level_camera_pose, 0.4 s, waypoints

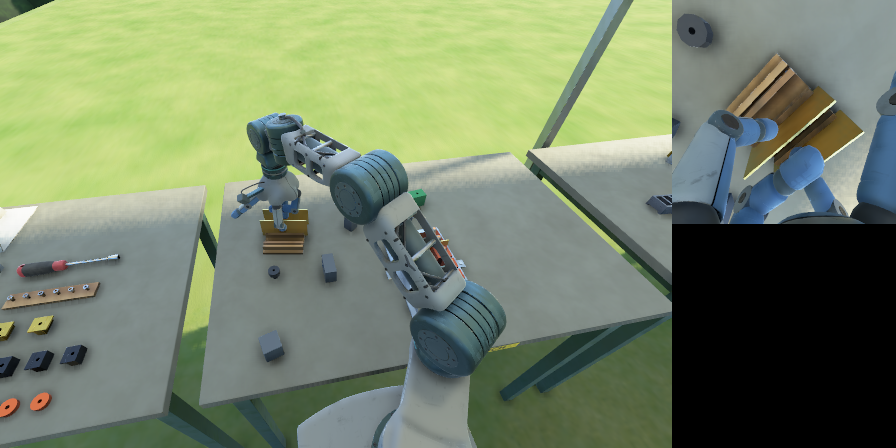R -144 586 590, 0 100 0, 0 0 100, 25, tips 0 -22 157, 129 0 133, 0 22 157, 24 0 108. Base. Camera 654, 0 71 70, 100 0 0
R464647397500600500500500600025t500500500i500500500m500500500r500500500 B500500500

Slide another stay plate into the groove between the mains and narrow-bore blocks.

R464647397500600500500500600012t500508501i500500499m500494500r499500492
